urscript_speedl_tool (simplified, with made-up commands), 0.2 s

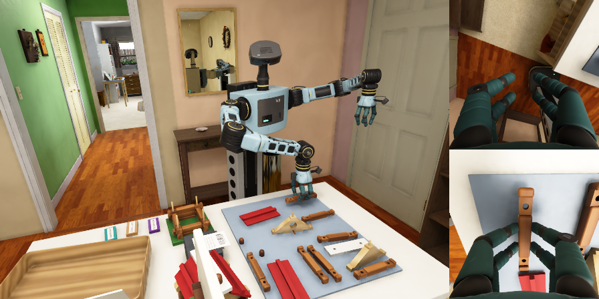R 308 626 1015, 0 100 0, 28 0 -96, 13, tips 18 -13 130, 19 16 131, -19 15 131, -19 -15 130. L 675 372 1264, 0 100 0, -80 0 -60, 27, tips 19 22 131, 19 -22 131, -19 -22 131, -19 22 131. Base. Camera 674, -2 36 93, 100 5 0

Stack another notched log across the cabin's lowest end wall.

right: speedl(in_tool([-0.249, 0.010, -0.074, 0.00, 0.00, -0.02]), a=5)
right: rq_move(255)
right: set_thumb([0.000, 0.000, 0.000])
right: set_index([0.000, 0.000, 0.000])
right: set_middle([0.000, 0.000, 0.000])
right: set_ring([0.000, 0.000, 0.000])
left: speedl(in_tool([0.000, 0.000, 0.000, 0.00, 0.00, 0.00]), a=5)
left: rq_move(194)
left: set_thumb([0.000, 0.000, 0.000])
left: set_index([0.000, 0.000, 0.000])
left: set_middle([0.000, 0.000, 0.000])
left: set_ring([0.000, 0.000, 0.000])
set_base([0.000, 0.000, 0.00])
